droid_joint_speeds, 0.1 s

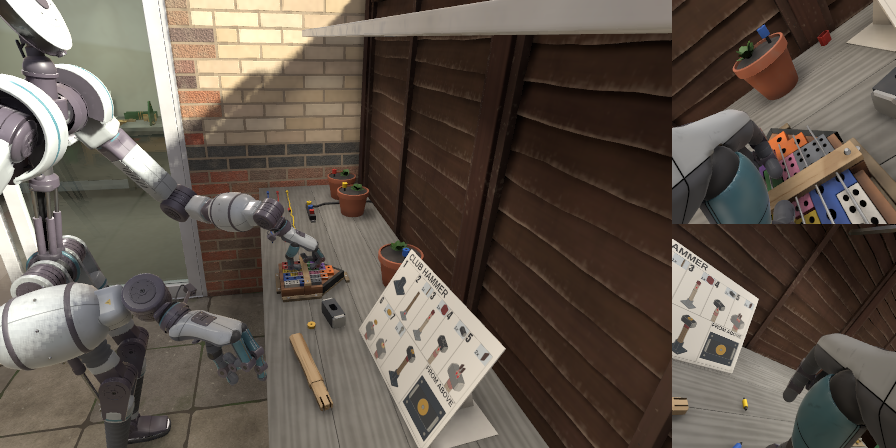R joints -18 46 17 121 -4 -54 58, 518 -600 950, 37 -28 -88, 76 -46 47, 36, tips 22 19 153, 22 96 155, 8 54 93. L joints 38 15 -44 89 4 -74 44, 716 5 813, 1 2 -100, -100 0 -1, 15, tips 24 -33 133, 25 -84 135, 9 -54 93. Torso joints 561. Base. Camera 570 -1225 1571, 19 89 -42, 98 -20 2

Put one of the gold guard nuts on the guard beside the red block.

[0.00, 0.00, 0.01, 0.01, 0.00, 0.00, 0.00, 0.70, 0.000, 0.000, 0.000, 0.000, 0.000, 0.000, 0.000, 0.000, 0.000, 0.12, 0.07, 0.04, 0.26, 0.13, -0.29, -0.04, 0.84, 0.000, 0.000, 0.000, 0.000, 0.000, 0.000, 0.000, 0.000, 0.000, -0.002, 0.000, 0.000, 0.00]
